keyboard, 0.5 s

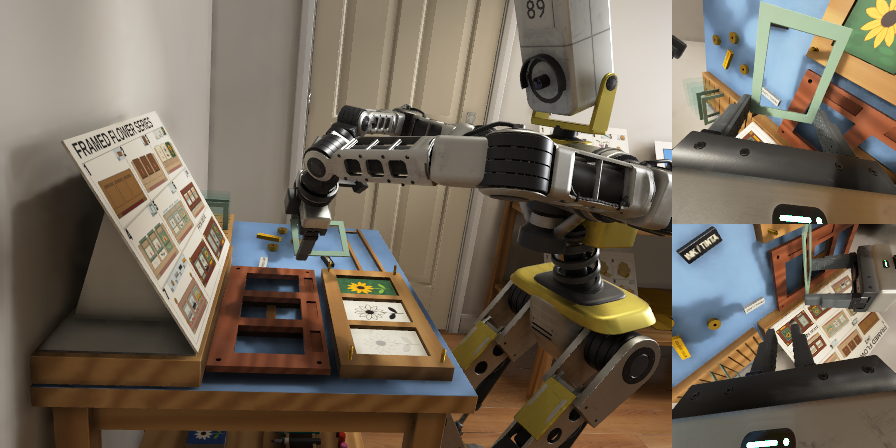R -36 233 1038, -41 67 -63, 22 -59 -78, 20. L -40 295 902, -19 81 55, 20 58 -79, 84. Base. Camera 403, 3 28 96, 99 -10 0

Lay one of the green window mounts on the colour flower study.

R> a86 f21 w52 i18 e4 j4 L> d50 f12 s10 k19 e4 l2 x6
